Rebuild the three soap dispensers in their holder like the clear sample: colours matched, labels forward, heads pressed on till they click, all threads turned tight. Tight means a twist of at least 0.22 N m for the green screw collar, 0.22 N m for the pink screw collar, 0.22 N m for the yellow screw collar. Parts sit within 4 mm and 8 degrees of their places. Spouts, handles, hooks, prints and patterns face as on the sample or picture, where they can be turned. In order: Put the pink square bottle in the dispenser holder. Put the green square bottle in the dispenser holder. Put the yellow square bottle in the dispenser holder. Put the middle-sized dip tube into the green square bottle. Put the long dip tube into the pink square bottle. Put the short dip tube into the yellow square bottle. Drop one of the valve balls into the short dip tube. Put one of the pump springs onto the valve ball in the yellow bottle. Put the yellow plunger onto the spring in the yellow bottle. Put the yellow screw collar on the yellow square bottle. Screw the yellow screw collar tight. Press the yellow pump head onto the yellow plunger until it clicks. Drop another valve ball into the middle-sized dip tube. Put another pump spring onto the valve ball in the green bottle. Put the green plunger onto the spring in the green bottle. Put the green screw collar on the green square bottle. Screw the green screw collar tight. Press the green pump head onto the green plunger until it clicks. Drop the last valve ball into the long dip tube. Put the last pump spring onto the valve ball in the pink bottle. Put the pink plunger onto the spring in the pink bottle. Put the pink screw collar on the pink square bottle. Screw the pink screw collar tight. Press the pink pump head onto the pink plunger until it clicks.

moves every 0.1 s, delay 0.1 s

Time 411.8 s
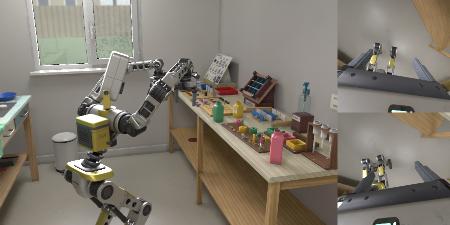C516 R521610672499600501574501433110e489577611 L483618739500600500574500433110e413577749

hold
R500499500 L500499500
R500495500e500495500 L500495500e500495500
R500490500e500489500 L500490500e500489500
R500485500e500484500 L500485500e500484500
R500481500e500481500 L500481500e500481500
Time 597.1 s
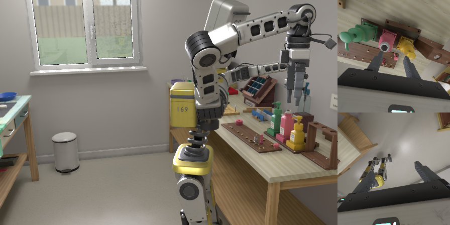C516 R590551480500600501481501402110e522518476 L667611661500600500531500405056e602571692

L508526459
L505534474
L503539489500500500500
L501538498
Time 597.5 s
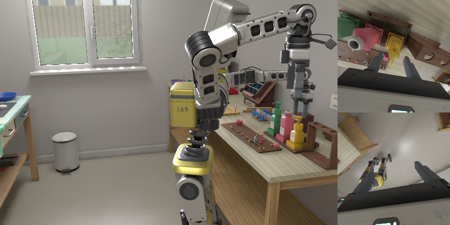C516 R590551480500600501481501402110e522518476 L670623647500600500531500405056e609575685

L500534500
L500525501
L500516501
L500507500
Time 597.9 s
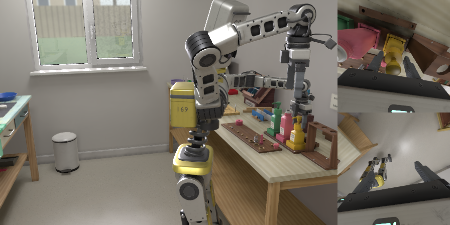C516 R590551480500600501481501402110e522518476 L670636647500600500531500405056e609580685

L500502500
hold
hold
L500500500500500500485
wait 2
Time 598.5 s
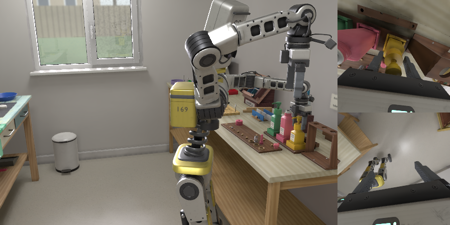C516 R590551480500600501481501402110e522518476 L670638647500600500531500405047e609581685

hold
L500500500500504500500
L500500500500511500495
L500500500500517500500
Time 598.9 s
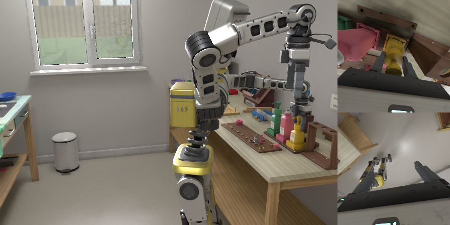C516 R590551480500600501481501402110e522518476 L670638647500600500529500404045e609581685

L499500499500520500500
L499500500500516500500
hold
hold
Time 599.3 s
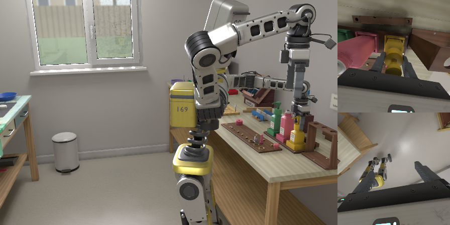C516 R590551480500600501481501402110e522518476 L670638647500600500508500400045e609581685

hold
L501500500500502500512
hold
hold
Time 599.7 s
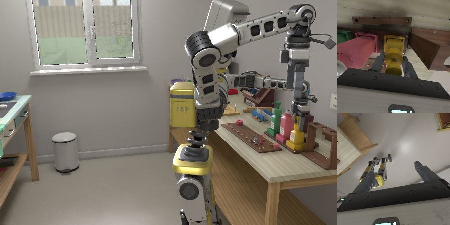C516 R590551480500600501481501402110e522518476 L670638647499600500506500400056e609581685

hold
L500494500
L500484500
L500472500
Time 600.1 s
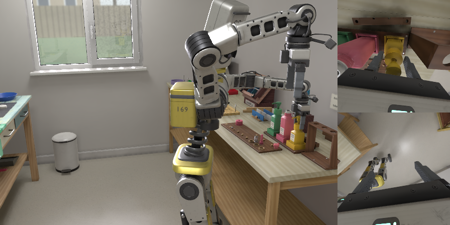C516 R590551481500600501481501402110e522518476 L670636647500600500505500400057e609581685

L500461500
L497461504500499500500
L491471510500496500500
L482486520500491500500
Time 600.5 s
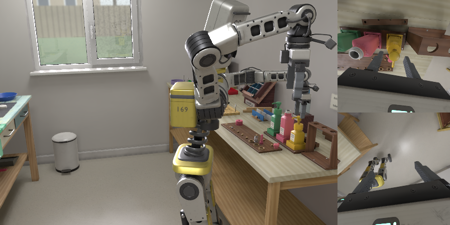C516 R590551480500600501481501402110e522518476 L669621648500600500506500400057e609576685

L472498531500486500500
L466506539500482500500
L464510540500481500500
L465512539500482501500
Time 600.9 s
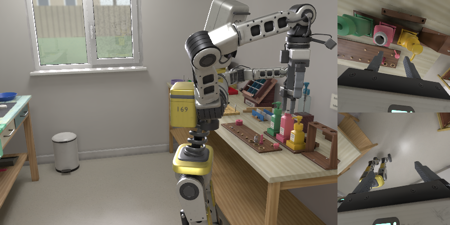C516 R590551481500600501481501402110e522518476 L657620662500600500528500404057e597575696

L465514539500482501500
L465516539500482500500
L465516539500482500500
L466517539500482500500
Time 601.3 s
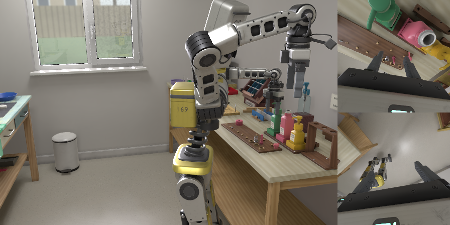C516 R590551481500600501481501402110e522518476 L641627679500600500553500415057e577573705

L466518538500481500500e458494507
L466518538500482501500e460496504
L467519538500482500500e462495501
L467520538500482500500e466492499
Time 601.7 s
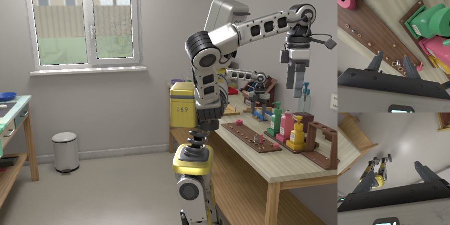C516 R590551480500600501481501402110e522518476 L627634695500600500574500433057e558571708

L466521537500482500500e469495498
L467521537500482500500e474496497
L468523537500482500500
L468525536500481500500
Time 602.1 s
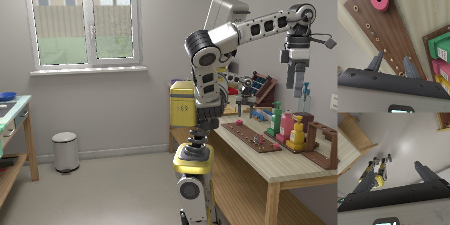C516 R590551480500600501481501402110e521517475 L612644711500600500590500456057e544568707

L469527534500482500500
L474527528500484500500
L484523519501488500500
L492515510501493500500
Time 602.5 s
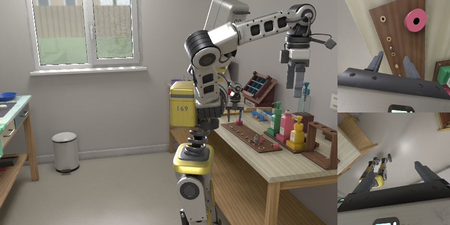C516 R590551481500600501481501402110e521518475 L600655725500600499598499480057e539567706

L497507503
hold
hold
hold
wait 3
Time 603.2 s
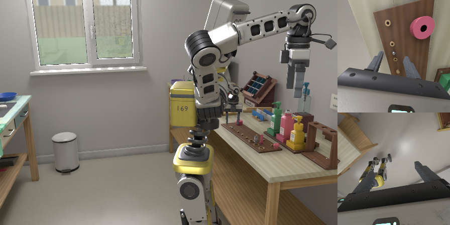C516 R590551480500600501481501402110e521518475 L599658726500600500599500484057e539567706

Re501504502 L501509500500500500468e503508501
L501518500
L501518500
L500513500
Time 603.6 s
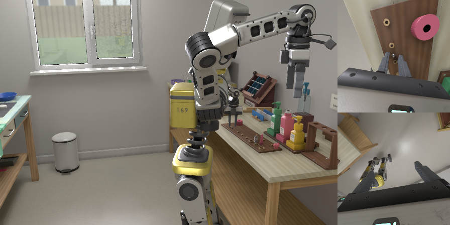C516 R590551481500600501481501402110e522519476 L599663726500600500599500483025e540569707

L500507500
hold
hold
L500500500500500500485
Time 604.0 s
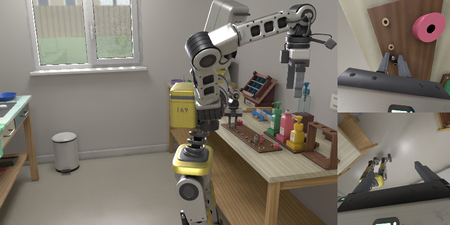C516 R590551480500600501481501402110e522519476 L599665726500600500599500484025e542570707

hold
hold
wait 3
L500491500
L503480498500501500500
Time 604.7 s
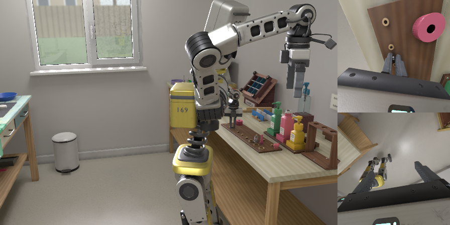C516 R590551480500600501481501402110e522519476 L599665726500600500599500484011e542570707

L512471490500502501500
L522466481500504501500e501499500
L529466476500505500500
L533468474500505500500
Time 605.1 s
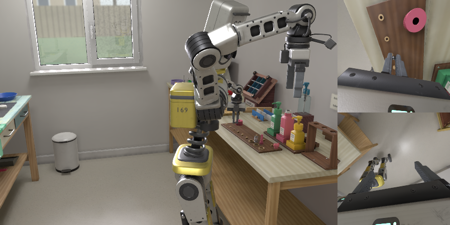C516 R590551480500600501481501402110e522519476 L604654722500600500598500480011e541568707

L535471472499505500500
L535472471499505500500
L535473470500505500500
L536474470500505500500
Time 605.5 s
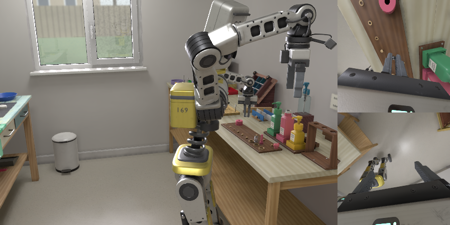C516 R590551481500600501481501402110e522519476 L619640710500600500596500473011e549569708

L537475470500505500500
L537475470500504500500
L537476469500504500500
L538477469500505500500
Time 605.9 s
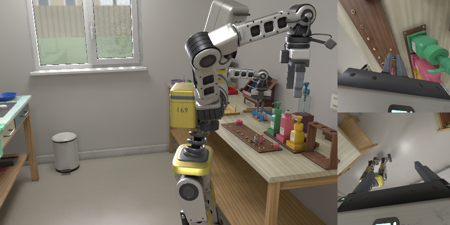C516 R590551481500600501481501402110e522519476 L635629697500600500594500466011e563572708

L538478469500505500500
L538478469500505500500
Re500500500 L538480469500505500500e543500482
L537483470500505499500
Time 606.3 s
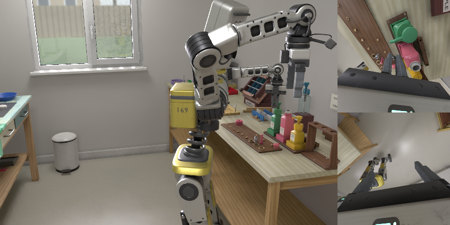C516 R590551481500600501481501402110e522519476 L651619684499600500591501459011e583575703

L529490476500504499500
L519497483
L510500492500501500500
hold
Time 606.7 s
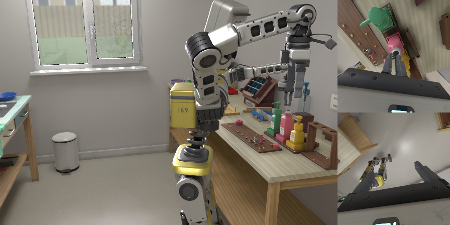C516 R590551480500600501481501402110e522519476 L664615673500600500589500454011e597574696

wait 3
L500500500
hold
hold
L500507499
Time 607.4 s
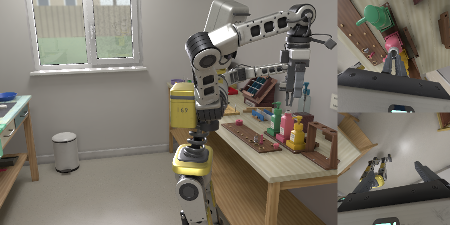C516 R590551480500600501481501402110e522519476 L664615672500600500589500454011e598574695

L500514499
L500515500
L500511500
L500506500
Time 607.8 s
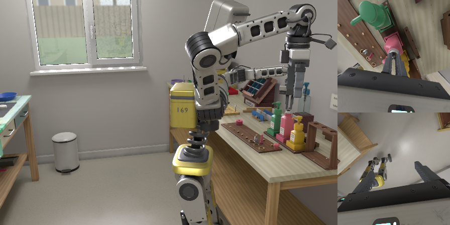C516 R590551481500600501481501402110e522519476 L665620672500600500589500454011e597575695

hold
hold
hold
L500500500500500499525
hold
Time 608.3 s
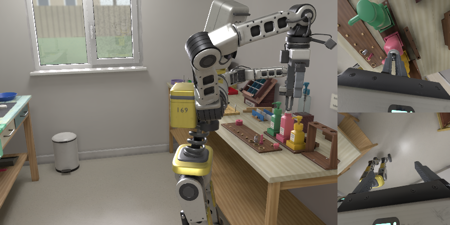C516 R590551480500600501481501402110e522519476 L664621672500600500589500454011e597575695

hold
hold
L499496499
L497488499500499500500
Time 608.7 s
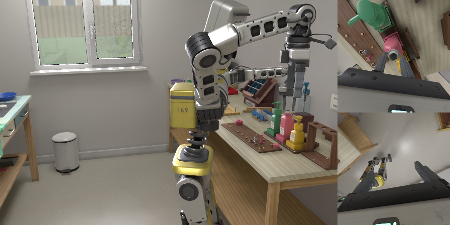C516 R590551480500600501481501402110e522519476 L664621672500600500589500454036e597575696

L487488499500498500500
L471496498500497501500
L459506496500496500500
L454516496499495500500
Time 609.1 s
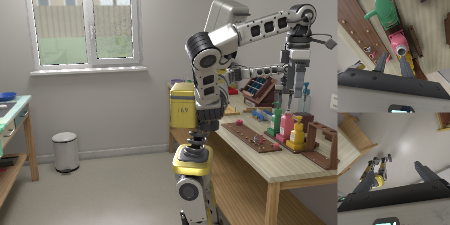C516 R590551480500600501481501402110e522519476 L656617671500600500590500457036e592575698

L454523496499495501500
L456528495500495501500
L459532496500495500500
L462535496500495500500
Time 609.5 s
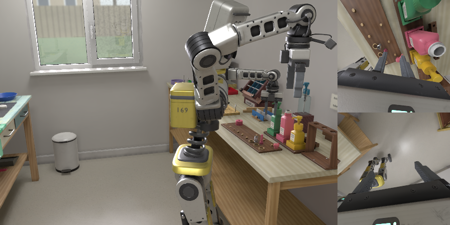C516 R590551480500600501481501402110e522519476 L637628669500600500593500464036e576574705

L465538497500495501500
L471542497499495501500
L479539498499496500500
L488530499500497500500
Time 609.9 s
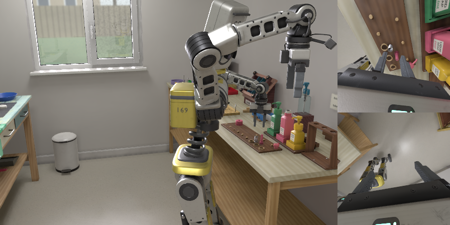C516 R590551480500600501481501402110e522519476 L623645668500600500596500471036e566572708

L495519500500498500500
hold
hold
hold
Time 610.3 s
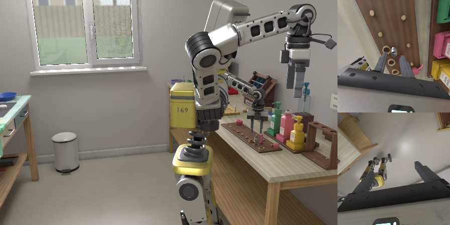C516 R590551480500600501481501402110e522519476 L620652668500600500596500473036e565572708

hold
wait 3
L500510499
L501518499
L501519500
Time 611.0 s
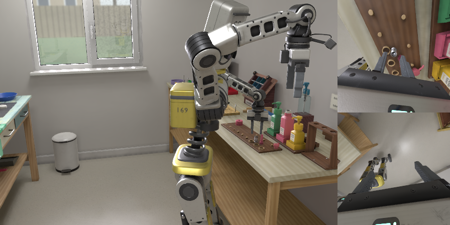C516 R590551480500600501481501402110e522519476 L621654668500600500596500473036e566572707

L500514500
hold
L500502500
hold
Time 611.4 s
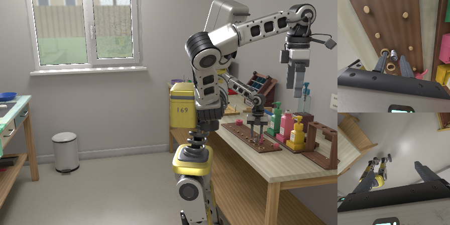C516 R590551480500600501481501402110e522519476 L621659668500600500596500473036e569573707

hold
L500500500500500500481
hold
hold
L500500500500500500497
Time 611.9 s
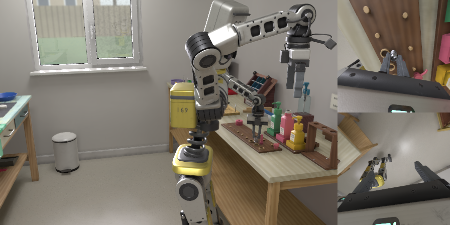C516 R590551480500600501481501402110e522519476 L621659668500600500596500473019e569574707

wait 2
L500491500
L502480500500501500500
L509468501500503500500
L517460502500504500500
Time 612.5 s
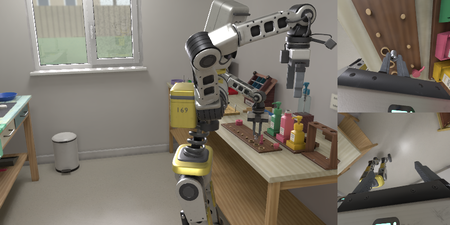C516 R590551480500600501481501402110e522519476 L621654668500600500596500472019e567573707

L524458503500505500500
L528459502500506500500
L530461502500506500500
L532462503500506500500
